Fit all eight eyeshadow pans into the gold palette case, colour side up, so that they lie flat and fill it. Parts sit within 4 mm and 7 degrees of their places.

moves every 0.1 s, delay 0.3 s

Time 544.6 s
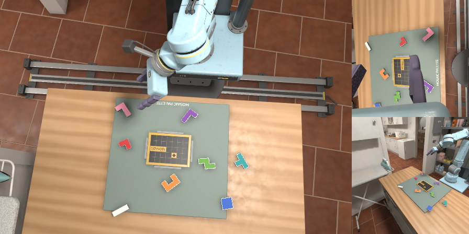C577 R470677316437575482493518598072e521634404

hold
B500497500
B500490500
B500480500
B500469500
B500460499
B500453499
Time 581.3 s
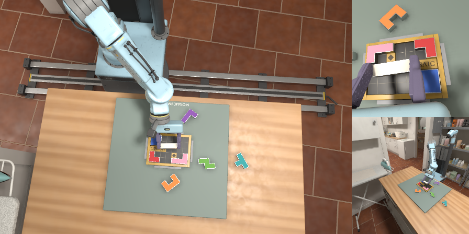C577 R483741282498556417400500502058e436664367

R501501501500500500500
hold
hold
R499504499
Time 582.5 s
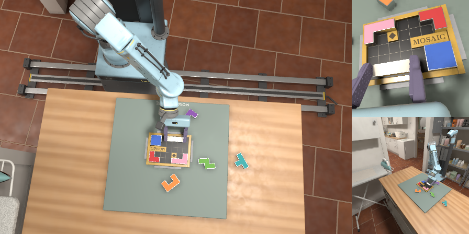C577 R486748286495558418400500506058e437666362

hold
hold
R500501500500500500510
R499501500500500500505
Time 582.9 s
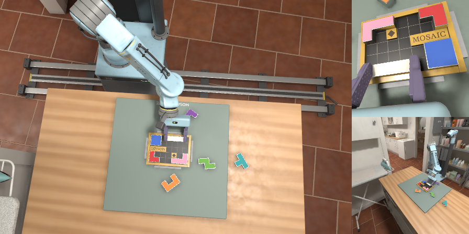C577 R486750286495557418400500506058e438667362

hold
hold
R500499500
R500496500
R500491500
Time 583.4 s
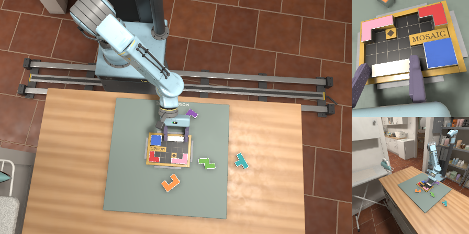C577 R486750286495557418400500506063e438667362

R500485498500501500500
R501481491500506500500
R501482480500513500500
R502487471501518500500
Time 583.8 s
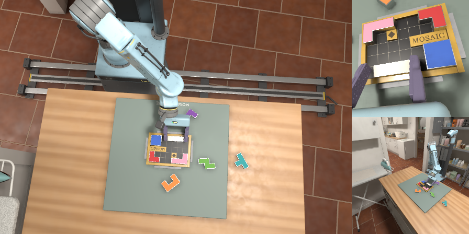C577 R486747286495557418400500506063e437666364

R502491466500521500500
R502494466500522500500
R502497465500523500500
R502500465500523500500
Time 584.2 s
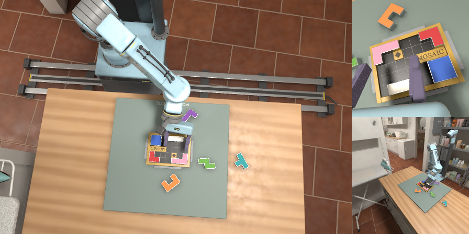C577 R487740276478558421404500527063e442670356

R502503465500523500500
R502505468499521501500
R503508471499519501500
R502510476500516500500
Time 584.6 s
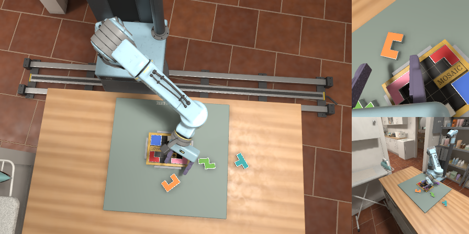C577 R487739263455558432417500555063e451679345

R501512484500510500500
R500510491499505500500
hold
hold
